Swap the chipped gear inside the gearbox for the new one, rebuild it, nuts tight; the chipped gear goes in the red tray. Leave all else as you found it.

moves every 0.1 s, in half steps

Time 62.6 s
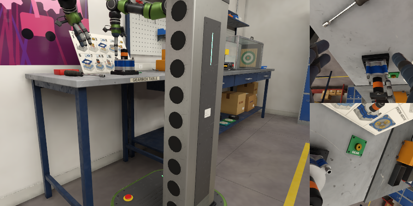C512 R449475573518577561522436574126t500398627i512601629m488601629e524429523 L413478500532593519449500586096t500557646i512444646m488444646e478430430

R596498428501660498500
R578498409501660498500
R557498394500660497500
R532502390500652500500
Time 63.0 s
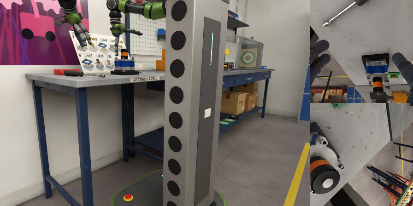C512 R464475560559577524571436529126t500398627i512601629m488601629e524429523 L413478500532593519449500586096t500557646i512444646m488444646e478430430

R514512417500612500500
R505522458500554500500
R501522518498474499500
R494518569498408499500t500499499
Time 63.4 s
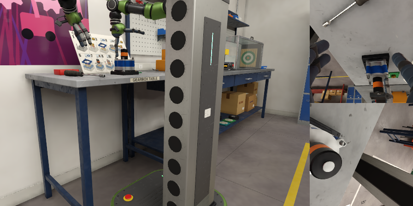C512 R465476550563578498578437496126t500399628i512601629m488601629e525429523 L413478500532593519449500586096t500557646i512444646m488444646e478429430

R480516598498364496500
R456514603501346493500t500497497
R432512594503340492500
R413510577506338492500t500496497
